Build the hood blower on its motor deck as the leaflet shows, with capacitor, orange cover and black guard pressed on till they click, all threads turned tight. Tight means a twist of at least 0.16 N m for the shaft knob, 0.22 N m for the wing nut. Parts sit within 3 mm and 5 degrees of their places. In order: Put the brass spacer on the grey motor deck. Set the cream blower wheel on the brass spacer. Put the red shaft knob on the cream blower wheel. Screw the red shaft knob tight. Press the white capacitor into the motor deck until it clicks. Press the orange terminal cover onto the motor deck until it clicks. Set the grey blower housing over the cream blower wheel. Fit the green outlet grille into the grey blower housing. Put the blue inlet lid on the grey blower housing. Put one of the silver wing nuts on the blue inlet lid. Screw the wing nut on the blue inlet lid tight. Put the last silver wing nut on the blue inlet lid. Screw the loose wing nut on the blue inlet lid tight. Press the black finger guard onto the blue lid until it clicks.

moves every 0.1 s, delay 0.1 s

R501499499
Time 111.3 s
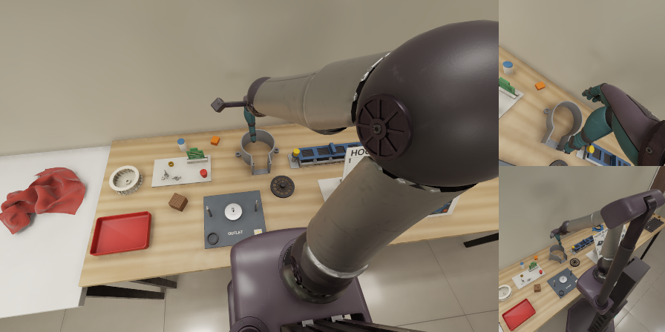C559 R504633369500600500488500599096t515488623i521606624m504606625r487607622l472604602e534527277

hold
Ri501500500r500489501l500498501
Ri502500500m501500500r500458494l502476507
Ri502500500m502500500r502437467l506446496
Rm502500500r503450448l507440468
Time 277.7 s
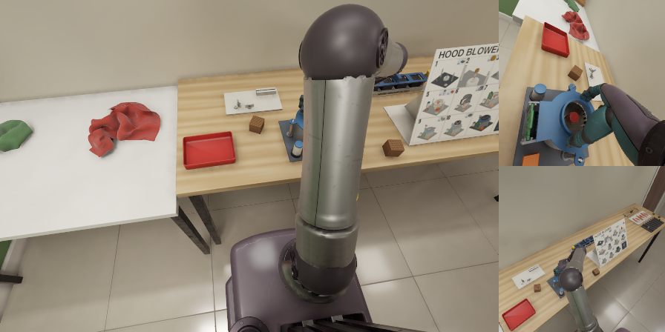C559 R558633380500600499408501539085t515497625i523596626m506598626r490541561l478540556e531542317

R458482524501523501500t500510500i500490500m500489500
R445487532502530502500t500511500i500488500m500488500
R438492536502534502500t500511500i500488500m500488500e467492476
R435496538502536502500t500510500i500488500m500488500e464496478
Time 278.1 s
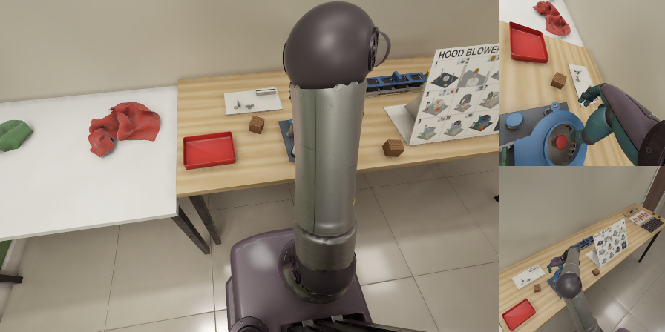C559 R544628389499600500421499561055t515512625i524581626m506581626r490540566l479539559e525539311

R435500538503537501500t500509500i500490500e461501482
R435505538503537501500t500509500i500495500m500494500e457506486
R438512536503536501500t500503499i500497499m500496499e453513493
R441522534503534501500t502521494i499488497m499487496r500500498l500500499e448522501
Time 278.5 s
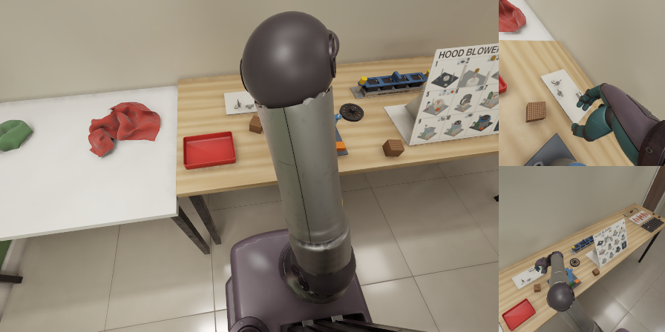C559 R523628401498600502452497588032t515523625i524570626m506571626r490540566l479539559e513538305

R451530528503528500500t500506499i500496500m500496499r499500500l500499500
R465536520503520500500t502519495i499491498m500491497r500500498l500500498
R480533512502512500500t499491503i500506501m500506502r500500501l500500501
R491526505
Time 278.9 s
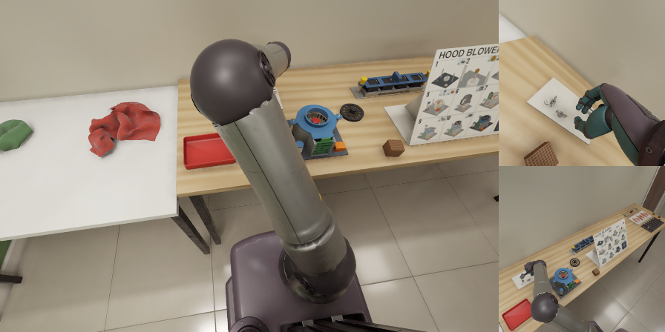C559 R507639411499600505482494598009t516538621i523562624m506562623r490540564l478539558e496547307

R498516502
hold
hold
hold
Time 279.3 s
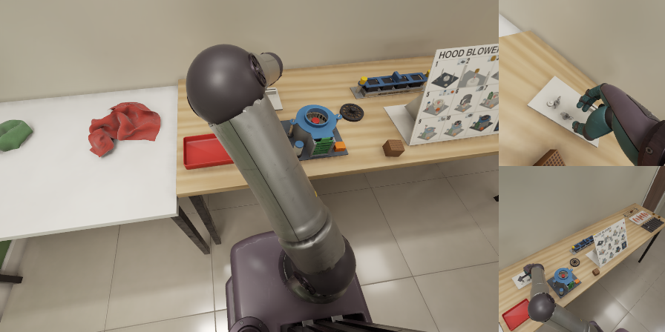C559 R506644412499600506484494598028t515526625i523568625m506568625r490540566l478539560e496549308

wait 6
R498506500500499500500
R496512500
R493520501500498499500e497509510
R493522501500498499500e497510511
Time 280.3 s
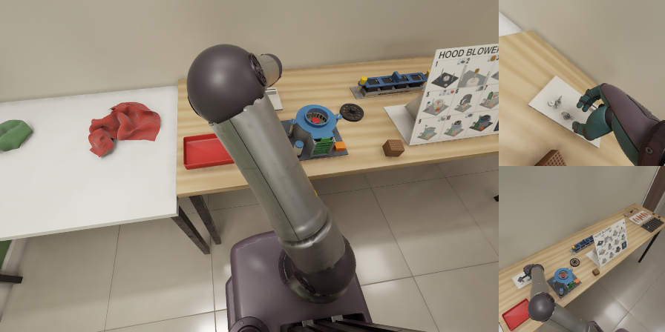C559 R505646412499600506483494598028t515526625i523568625m506569625r490540566l478539560e495550310

R495522501500498500500e499509511
R498519500e501507511
R501515500
R501511499
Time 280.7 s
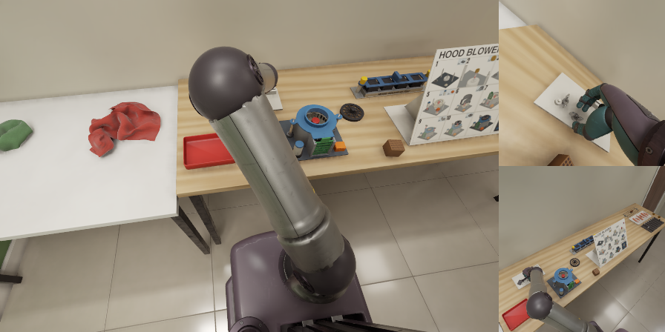C559 R503652412499600505481494598028t515526625i523568625m506569625r490540566l478539560e495552313

R501507499
hold
hold
Rt500506500i500496500m500494500
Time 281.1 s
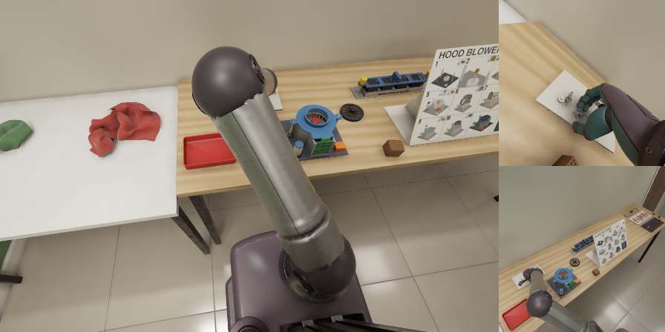C559 R503656412499600506481494598028t515526625i523568625m506569625r490540566l478539560e496553314

Ri500490500m500490500
Rt500506500m500495500
Rt500500499i500496500m500495500
Rt500503499i500501500m500499500
